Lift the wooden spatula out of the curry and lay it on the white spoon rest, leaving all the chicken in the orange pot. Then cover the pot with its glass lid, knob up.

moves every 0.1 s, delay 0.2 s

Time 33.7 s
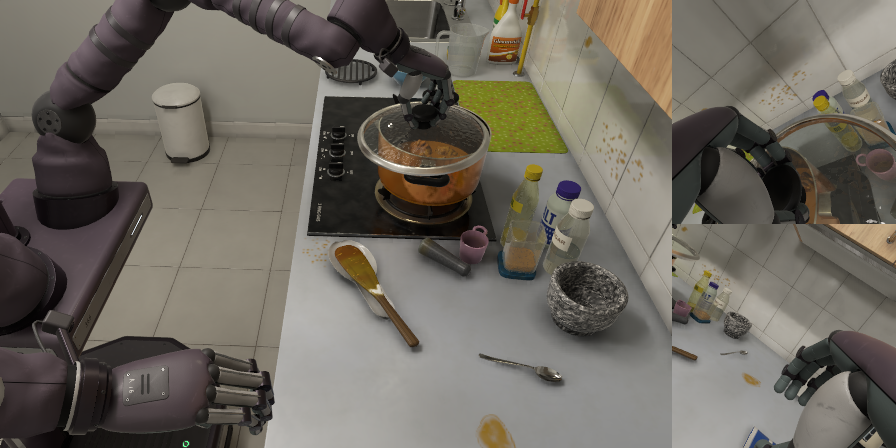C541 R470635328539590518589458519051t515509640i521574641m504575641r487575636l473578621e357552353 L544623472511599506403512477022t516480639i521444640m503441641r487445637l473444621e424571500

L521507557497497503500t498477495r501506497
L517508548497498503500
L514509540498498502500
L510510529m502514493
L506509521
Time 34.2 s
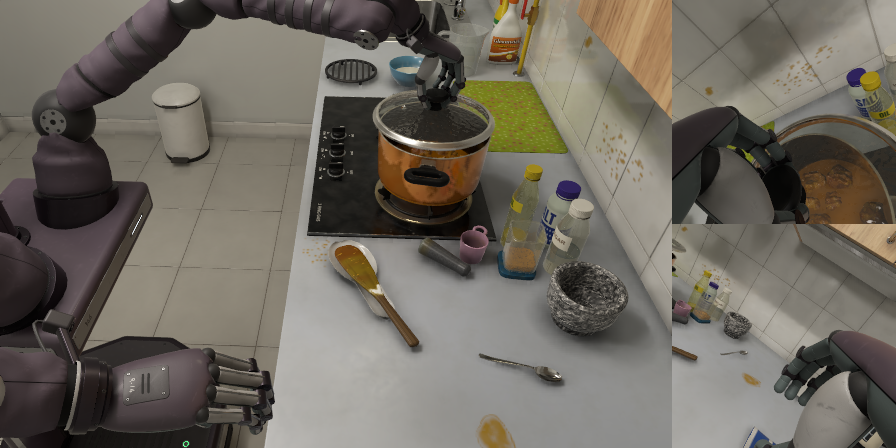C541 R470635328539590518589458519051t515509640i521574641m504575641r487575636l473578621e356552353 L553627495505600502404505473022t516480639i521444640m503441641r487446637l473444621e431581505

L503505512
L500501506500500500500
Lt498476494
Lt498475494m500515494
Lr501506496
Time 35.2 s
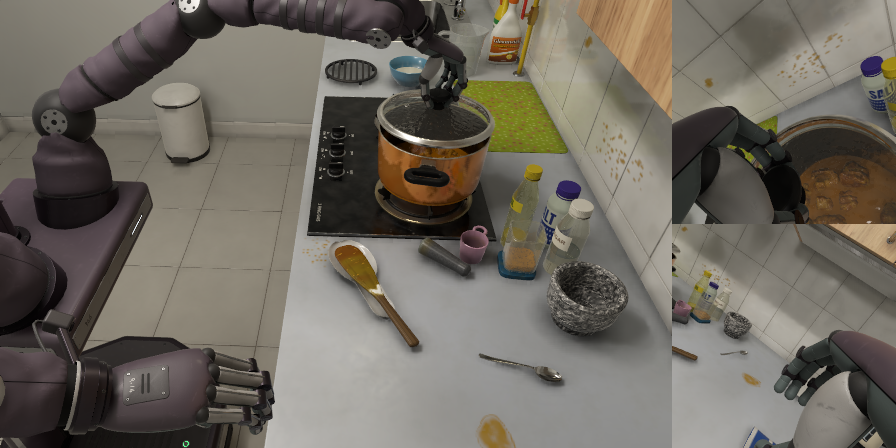C541 R470635328539590518589458519051t515509640i521574641m504575641r487575636l473578621e356552353 L556631502504600501404504472022t515480639i521444640m504441640r487446636l473444621e435586506

hold
L499502500
L500507501499500500500
L500510501
L500509501
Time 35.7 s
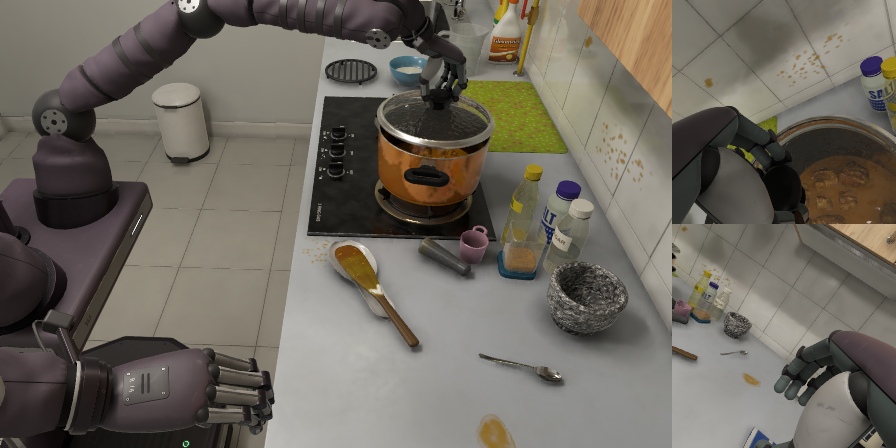C541 R470635328539590518589458519051t515509640i521574641m504575641r487575636l473578621e356552353 L556631502504600501404504472022t515480639i521444640m504441640r487446636l473444621e435586506

L499506501
L498504501
L498502503
L499500504
L500498505
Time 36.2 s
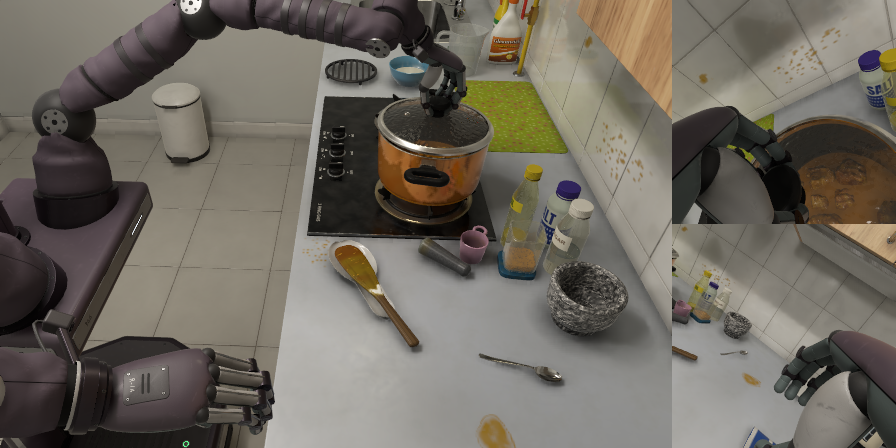C541 R470635328539590518589458519051t515509640i521574641m504575641r487575636l473578621e356552353 L556636502504600500404504472022t515480639i521444640m504441640r487446636l473444621e435587507

L500498504
L499500503502500499500
L499501502503500499500
L498503500504500499500
L498502500504500499500
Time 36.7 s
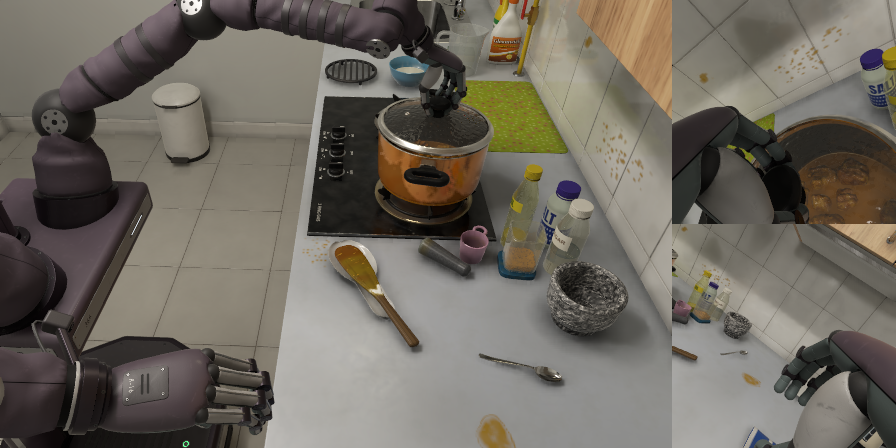C541 R470635328539590518589458519051t515509640i521574641m504575641r487575636l473578621e356552353 L557636503504600500404504472022t515480639i521444640m504441640r487446636l473444621e435587507

R499499501 L498502500
hold
hold
hold
hold
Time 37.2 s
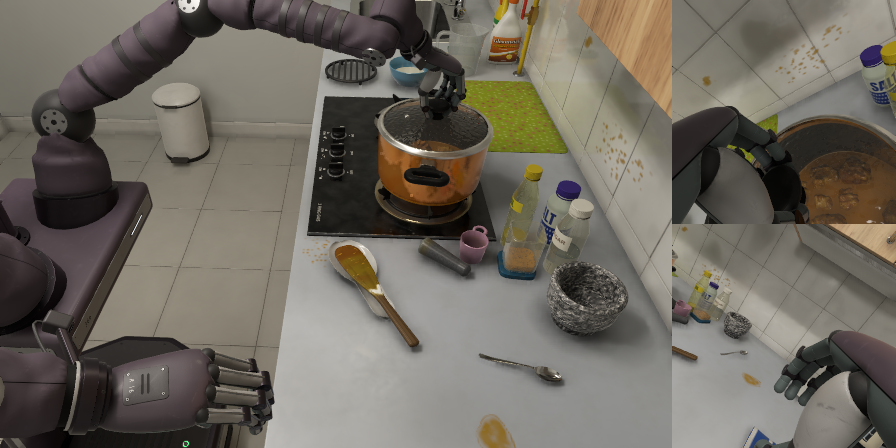C541 R470635328539590518589458519051t515509640i521574641m504575641r487575636l473578621e357552353 L556637503506600504404507472022t515480639i521444640m504441640r487446636l473444621e434586507

L499499501t498478495i499509497m501513494
L499500501t499490499i499504499m501506498r501503499
R499499501 L499499501t500501500i500499500m500499500r500499500
L499498501t500503500i500498499m500497500r500497500l500497500
Lt499504500i500496499m499495500r500495499l500495500
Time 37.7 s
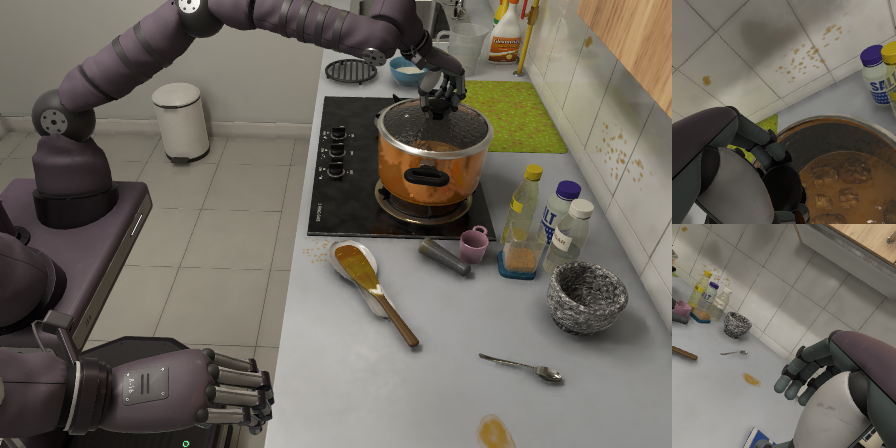C541 R470635328539590518589458519051t515509640i521574641m504575641r487575636l473578621e357552353 L556637503506600504404507472023t516481639i521444640m504441640r487445636l473444621e434586507

L499495501t499512500i500483500m500485500r500480500l500485500
L498487501t499522500i500470500m500476500r500466498l500475501
L497478500t500526500i500470500m500472500r501467499l500474501e501500499
L494467499t500516500i500481500m500481500r501481499l500480500e498496498
L488459499t500506500r500494501l500489499e493490499
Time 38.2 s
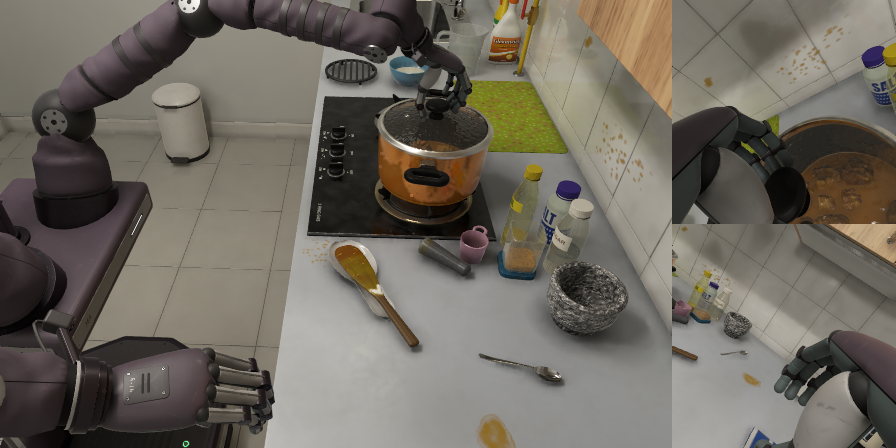C541 R470635328539590518589458519051t515509640i521574641m504575641r487575636l473578621e357552353 L556635503506600505404507472067t515501639i521418640m504419640r487416636l473422622e434586507

L471459498l500491499
L454464496t500499500
L442472496
L440479496
L447484497
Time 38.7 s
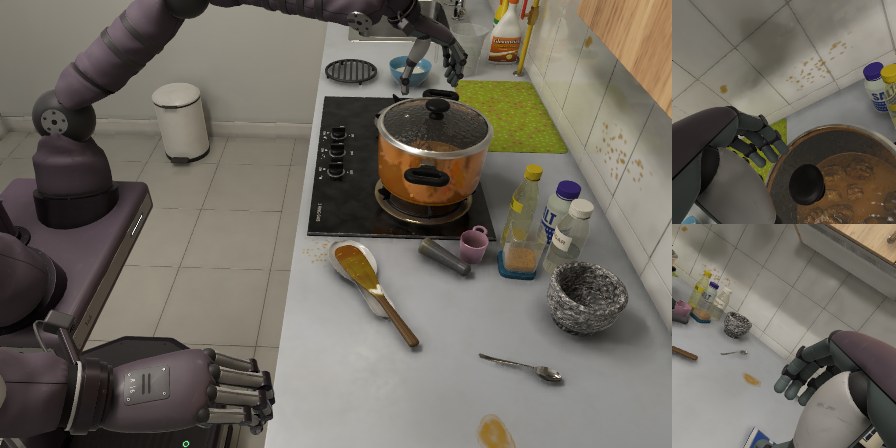C541 R470635328539590518589458519051t515509640i521574641m504575641r487575636l473578621e357552353 L547620502506600505404507473090t515511639i521405640m504406640r487404636l473402621e427577509

L455487496
L465489497
L473492498
L484495500
L492497500
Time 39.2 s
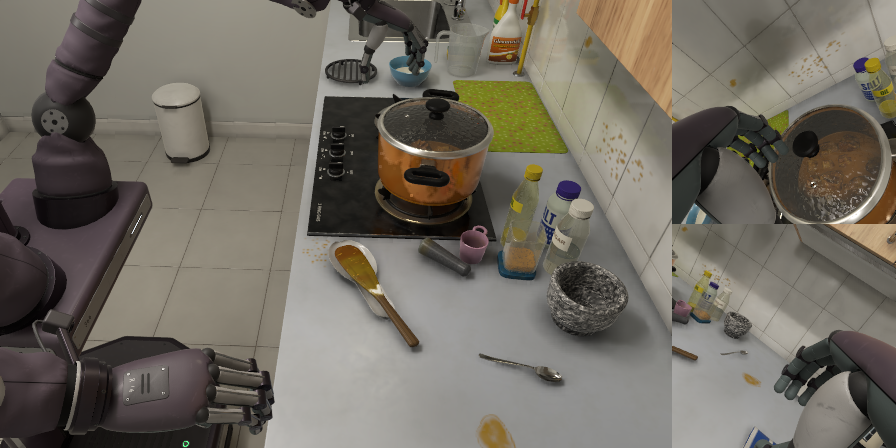C541 R470635328539590518589458519051t515509640i521574641m504575641r487575636l473578621e357551353 L527614500506600505404507472090t515510639i521405640m504406640r487404636l473402621e407561514

hold
hold
hold
hold
hold
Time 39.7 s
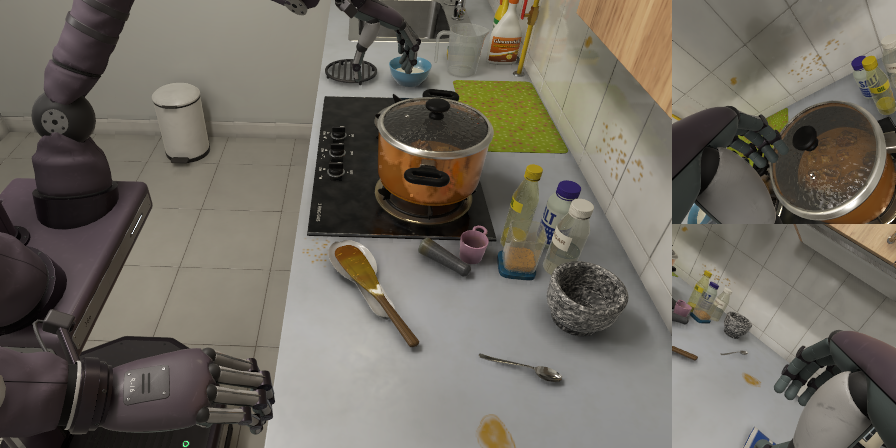C541 R470635328539590518589458519051t515509640i521574641m504575641r487575636l473578621e357551353 L524613500506600505404507472090t515510639i521405640m504406640r487404636l473402621e404559515

hold
hold
hold
hold
hold
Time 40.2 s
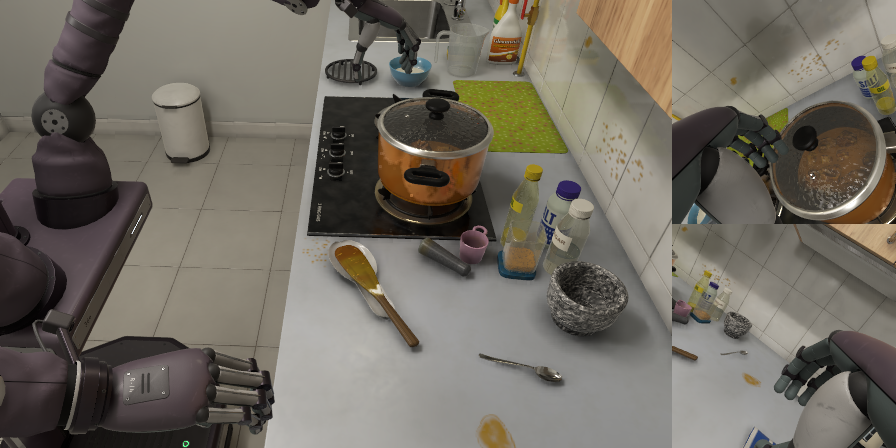C541 R470635328539590518589458519051t515509640i521574641m504575641r487575636l473578621e357551353 L524613500505600505404507472090t515510639i521405640m504406640r487404636l473402621e404560515

hold
hold
hold
hold
hold
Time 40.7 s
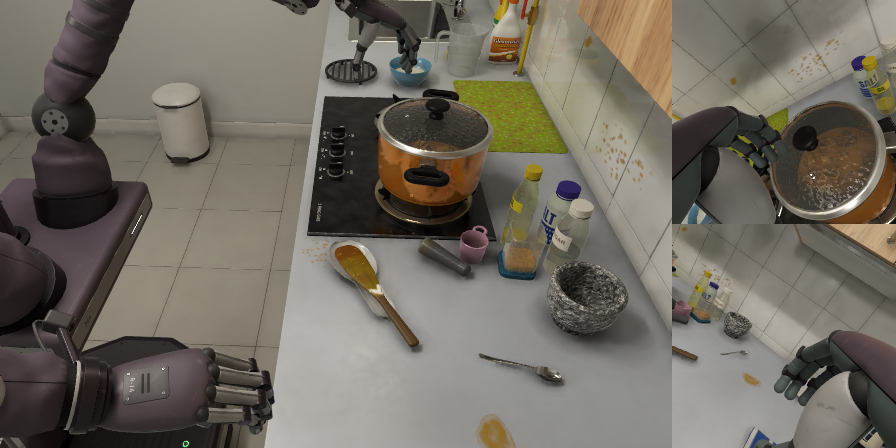C541 R470635328539590518589458519051t515509640i521574641m504575641r487575636l473578621e357551353 L524613500505600505404507472090t515510639i521405640m504406640r487404636l473402621e404560515

hold
hold
hold
hold
hold
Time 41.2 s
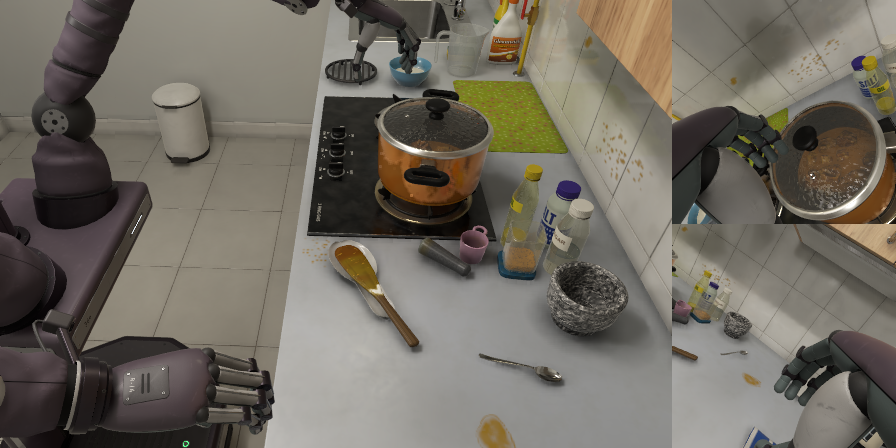C541 R470635328539590518589458519051t515509640i521574641m504575641r487575636l473578621e357551353 L524613500505600505404507472090t515510639i521405640m504406640r487404636l473402621e404560515

done
